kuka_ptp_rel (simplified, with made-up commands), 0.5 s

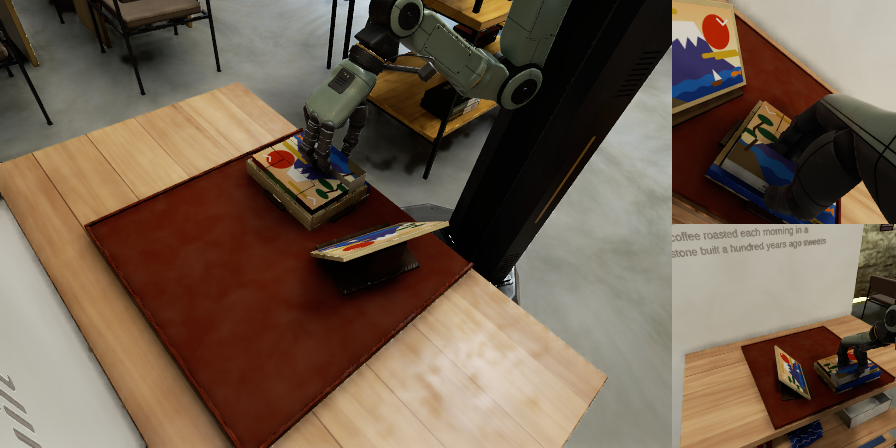R joints -4 -11 134 13 -88 -18, 448 92 76, 0 0 -100, 90 44 0, 38, tips 19 26 149, 30 83 150, 8 83 150, -14 52 67. Torso joints 594. Base. Camera 667 674 591, -26 -61 -75, -96 28 10

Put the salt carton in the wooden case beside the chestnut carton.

PTP_REL {A1 -0.01, A2 1.10, A3 1.36, A4 -0.01, A5 -2.42, A6 0.57}
GRIP(42.0)
SET_thumb({thumb_x -0.3, thumb_y -14.1, thumb_z 2.1})
SET_index({index_x 0.9, index_y 9.1, index_z 1.4})
SET_middle({middle_x -0.6, middle_y 7.1, middle_z 1.1})
SET_ring({ring_x 0.0, ring_y -1.0, ring_z 1.1})
